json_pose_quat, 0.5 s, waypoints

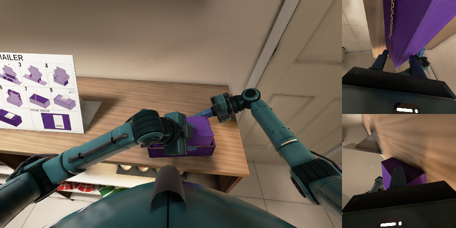R 521 -115 50, -4 90 -44, -4 -44 -90, 0. L 387 -71 105, 36 -56 -75, 90 1 43, 58. Base. Head -1 48. Camera 108 -1 525, 67 -1 -74, -1 -100 0
{"right": {"position": [0.521, -0.115, 0.050], "rotation": [0.528, -0.849, 0.006, 0.024], "gripper": 0.000}, "left": {"position": [0.387, -0.071, 0.105], "rotation": [0.352, 0.702, 0.617, -0.055], "gripper": 0.058}, "base": [0.000, 0.000, 0.000], "head": [-0.014, 0.833]}

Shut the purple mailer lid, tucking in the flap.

{"left": {"position": [0.374, -0.072, 0.098], "rotation": [0.297, 0.697, 0.642, -0.116], "gripper": 0.070}, "head": [-0.016, 0.833]}
